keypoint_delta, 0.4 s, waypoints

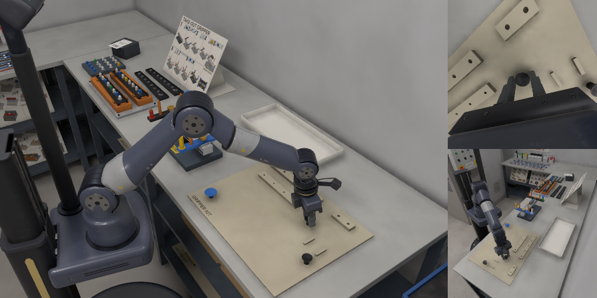R 234 939 911, 16 99 4, 21 0 -98, 32. Camera 972, -2 59 81, 100 3 0

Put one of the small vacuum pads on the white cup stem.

R500497499506500472494500532
